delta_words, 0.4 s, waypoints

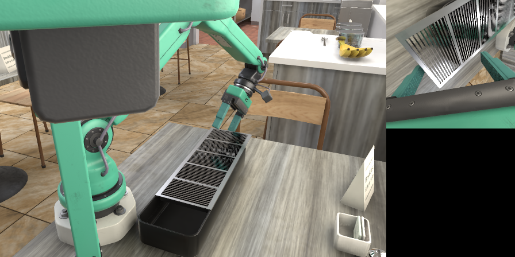R 93 423 876, -44 79 -44, -39 -60 -70, 110. Camera 1251, 0 43 90, 100 -1 0

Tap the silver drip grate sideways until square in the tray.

R left 16 down 4 near 38 tipaway 1 cw 1 tipleft 1
